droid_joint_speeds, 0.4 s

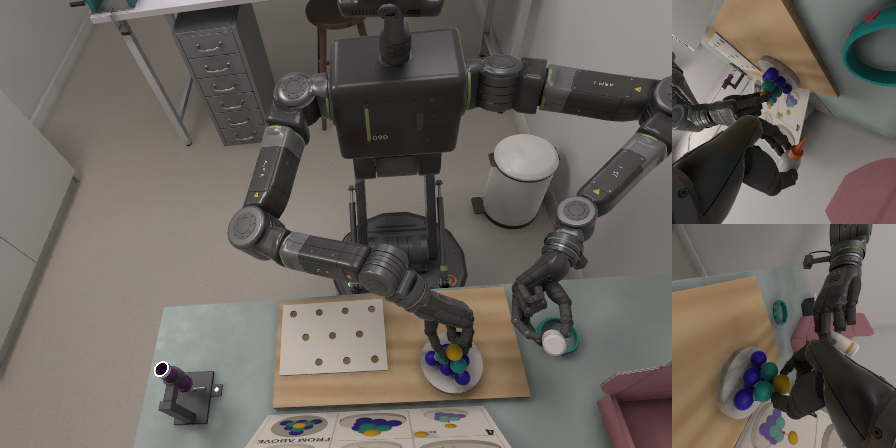R joints 79 18 -69 89 69 -55 -46, 569 77 87, 60 10 -79, -17 99 0, 15, tips 14 26 124, 15 67 125, 7 45 63, -11 43 56, -22 42 51. L joints 103 70 -111 121 -11 -18 -13, 569 229 162, 99 3 10, -7 91 41, 27, tips 15 -24 124, 23 -66 126, 7 -66 125, -10 -42 59, -21 -41 54. Torso joints 242. Base. Camera 845 -33 930, -56 -12 -82, -2 99 -13

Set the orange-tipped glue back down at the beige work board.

[0.00, 0.00, 0.00, 0.00, 0.00, 0.00, 0.00, 0.78, -0.002, -0.014, 0.001, 0.000, 0.016, 0.001, 0.000, -0.001, 0.011, 0.001, -0.005, 0.008, -0.001, -0.004, 0.006, 0.00, 0.00, 0.00, 0.00, 0.00, 0.00, 0.00, 0.87, 0.000, 0.000, 0.000, 0.000, 0.000, 0.000, 0.000, 0.000, 0.000, 0.000, 0.000, 0.000, 0.000, 0.000, 0.000, 0.000, 0.000, 0.000, 0.000]
